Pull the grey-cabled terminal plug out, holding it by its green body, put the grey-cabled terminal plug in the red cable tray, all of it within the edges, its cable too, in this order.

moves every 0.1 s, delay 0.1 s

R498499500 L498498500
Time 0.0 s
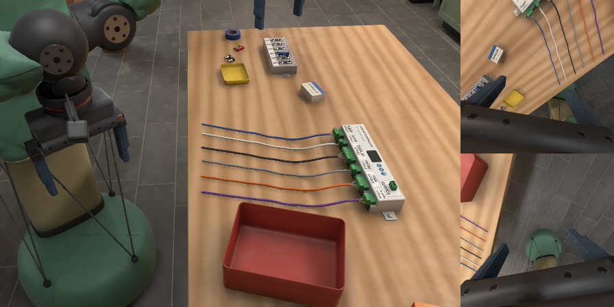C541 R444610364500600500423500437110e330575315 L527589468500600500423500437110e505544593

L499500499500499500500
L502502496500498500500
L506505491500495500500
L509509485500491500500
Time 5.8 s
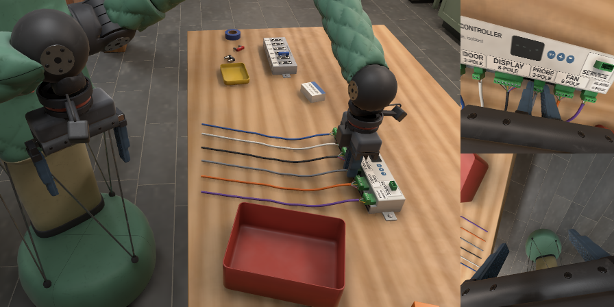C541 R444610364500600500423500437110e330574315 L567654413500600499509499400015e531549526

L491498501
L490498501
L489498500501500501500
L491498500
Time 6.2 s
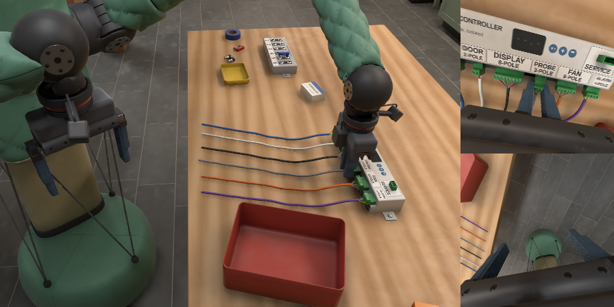C541 R444610364500600500423500437110e330574315 L564654413500600500508500400015e531548526

L492498500
L494498500
L495498500
hold
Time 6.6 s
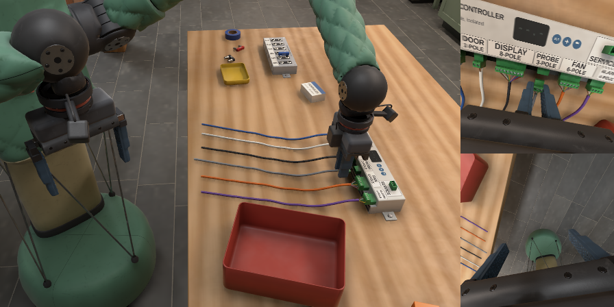C541 R444610364500600500423500437110e330574315 L562654413500600500508500400015e530547526

hold
hold
hold
L497493501
L495486501
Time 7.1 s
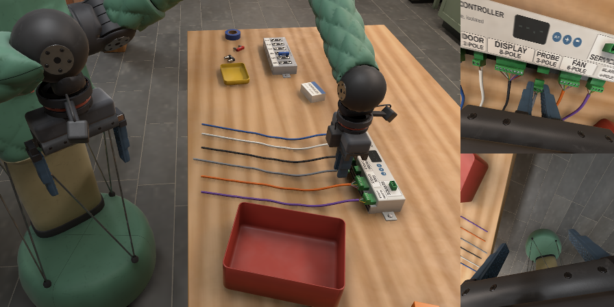C541 R444610364500600500423500437110e330574315 L562653413500600500508500400015e530547526

L491474502
L487464503
L483453504
L482449504
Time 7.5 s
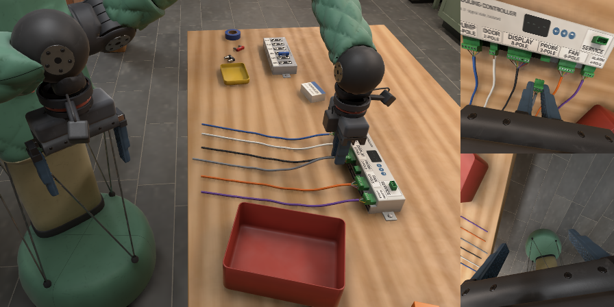C541 R444610364500600500423500437110e330574315 L557640414500600500508500400015e527542531

L481445504
L481446504
L481446504
L481445504
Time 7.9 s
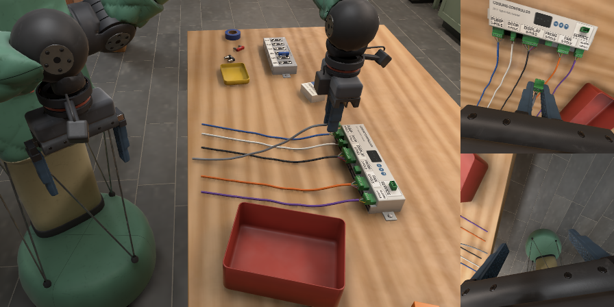C541 R444610364500600500423500437110e330574315 L549615416500600500508500400015e521533537

L482447504
L482450504
L482454504
L482456503e496496499
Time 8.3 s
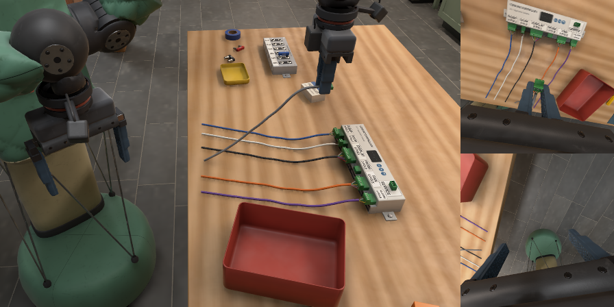C541 R444610364500600500423500437110e330574315 L543598417500600500508500400015e515526541

L483459502500499500500e502503498
L486461501500498500500e500499495
L488460498500495500500e494490489
L489459494500492500500e496492485
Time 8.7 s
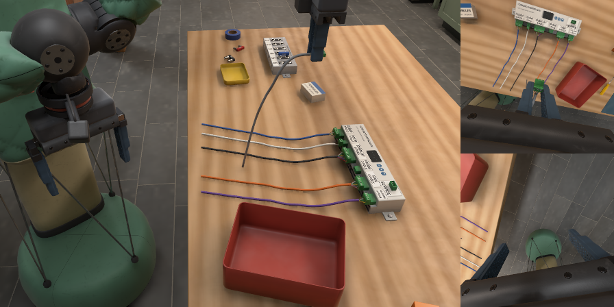C541 R444610365500600500423500437110e330574315 L538581418500600500512500401015e513525543

L490460491500489500500e500496481
L494463489500487500500e499494479
L496467487500485500500e499494476
L495472487500484500500e501497475
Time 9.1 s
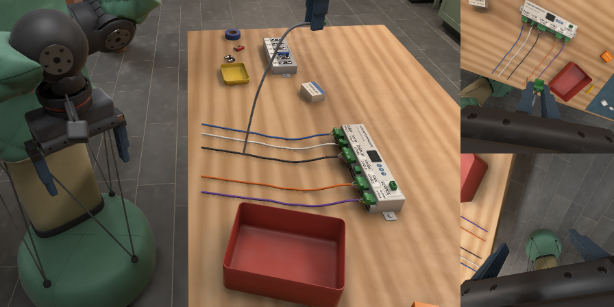C541 R444610364500600500423500437110e330574315 L535565412500600500533500406015e511522538

L495477486500483500500e500497475
L495483485500482500500e501498475
L495489484500482500500e504501474
L495494485500482500500e503502476
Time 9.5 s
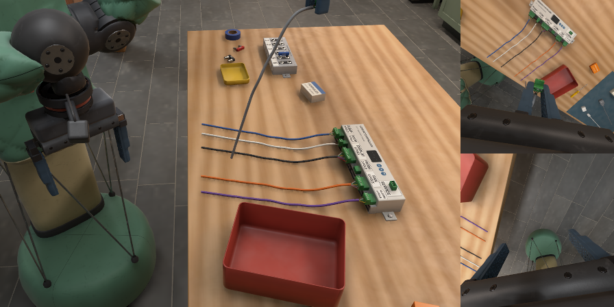C541 R444610364500600500423500437110e330574315 L534559407500600500553500415015e511521531

L495498485500481500500e506506476
L494499484500481499500e506506475
L495499484500481499500e501500475
L495499484500481500500e502502475
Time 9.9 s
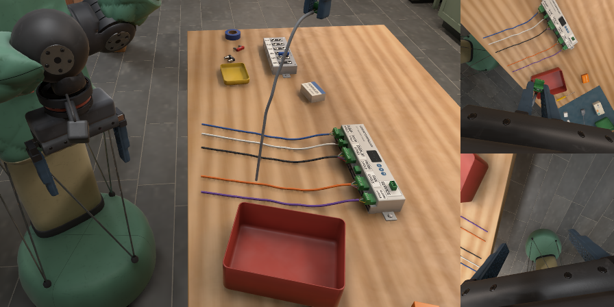C541 R444610364500600500423500437110e330574315 L532559399500600500577500436015e512521524

L494498484499481500500e505506476
L495500484499482500500e502503475
L496499485500483500500e497498476
L495498486500484500500e495496476
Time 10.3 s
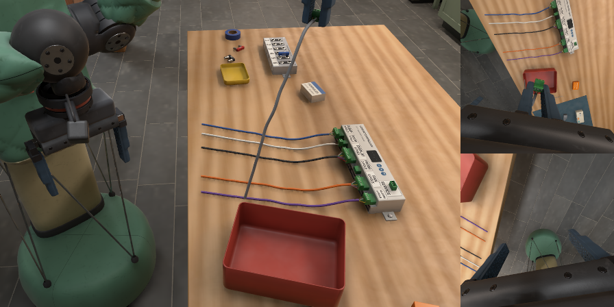C541 R444610364500600500423500437110e330574315 L531559393500600500590500456015e512521518

L494499488500485499500e495496478
L496499490500488499500
L497499492500490500500
L497499494499492500500
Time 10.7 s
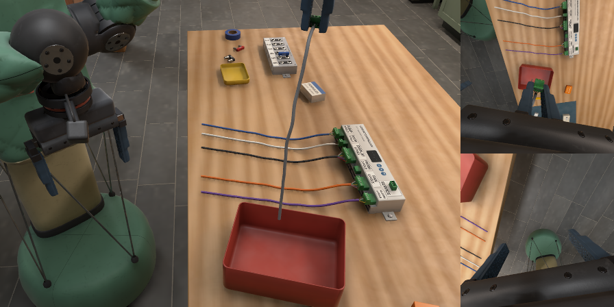C541 R444610364500600500423500437110e330574315 L530560388500600500596500473015e509519513

L498499496499495500500
L498498498500497500500
hold
hold
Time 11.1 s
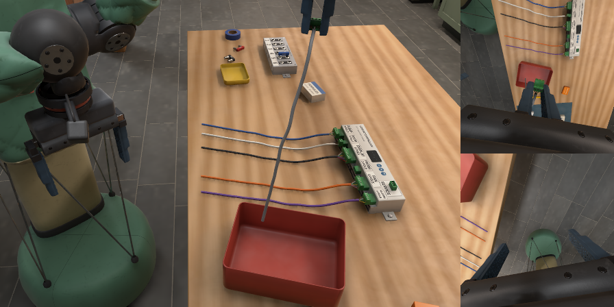C541 R444610364500600500423500437110e330574315 L530560387500600500598500478015e508518512

hold
hold
hold
hold
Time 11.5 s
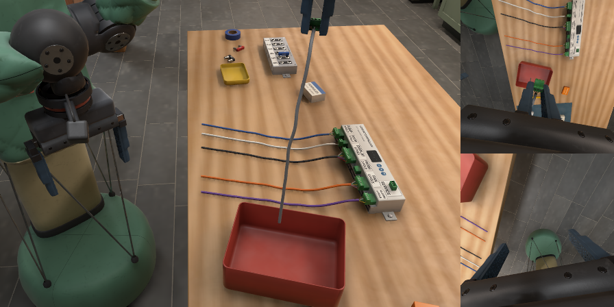C541 R444610364500600500423500437110e330574315 L530560387500600500598500478015e508518512

hold
hold
hold
hold
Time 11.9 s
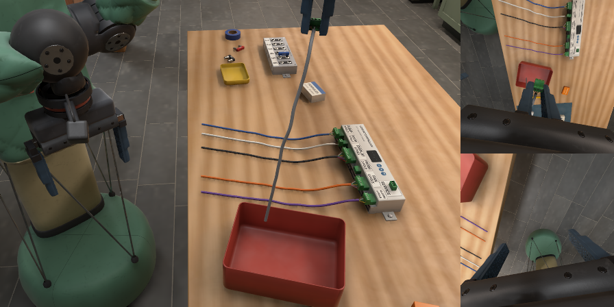C541 R444610364500600500423500437110e330574315 L530560387500600500598500478015e508518512

hold
hold
hold
hold
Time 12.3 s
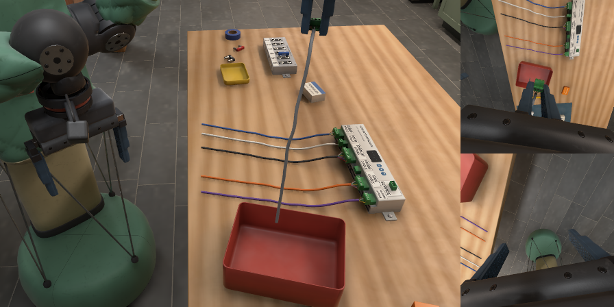C541 R444610364500600500423500437110e330574315 L530560387500600500598500478015e508518512

L498501501
L498504502
L498508503
L498513504
